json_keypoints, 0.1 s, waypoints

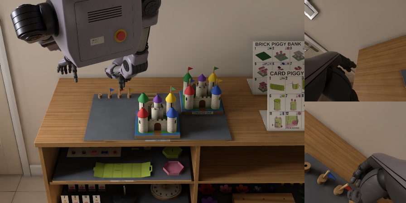R 540 -348 82, 0 0 -100, 86 -51 0, 14, tips 15 32 124, 22 61 125, 5 61 125, -11 40 66, -27 37 59. L 616 -95 184, 0 0 -100, -100 0 0, 96, tips 15 12 123, 26 -105 124, 5 -106 125, -16 -106 122, -40 -102 103. Base. Camera -1355 562 1251, 74 -43 -52, -51 -86 -1
{"right": {"points": [539.7, -348.4, 202.0, 525.1, -339.3, 82.0, 554.2, -356.4, 81.9], "thumb": [14.9, 32.3, 124.3], "index": [21.7, 61.1, 125.0], "middle": [5.0, 61.0, 124.9], "ring": [-11.3, 39.9, 65.7], "little": [-27.0, 37.3, 59.3]}, "left": {"points": [615.5, -95.2, 303.7, 557.5, -95.2, 183.7, 673.5, -95.3, 183.7], "thumb": [15.0, 12.0, 123.1], "index": [25.9, -105.4, 124.4], "middle": [5.0, -106.2, 125.3], "ring": [-16.1, -106.3, 121.7], "little": [-39.7, -102.0, 103.2]}, "base": [0.0, 0.0, 0.000]}

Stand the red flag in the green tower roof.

{"right": {"points": [539.6, -348.2, 185.7, 525.7, -339.2, 65.7, 554.5, -356.1, 65.7], "thumb": [15.0, 32.1, 124.3], "index": [22.1, 60.7, 125.0], "middle": [5.0, 60.1, 124.9], "ring": [-11.5, 40.5, 65.1], "little": [-27.3, 37.5, 58.1]}, "left": {"points": [615.3, -95.3, 303.6, 557.2, -95.3, 183.6, 673.2, -95.3, 183.6]}, "base": [0.1, 0.3, 0.000]}
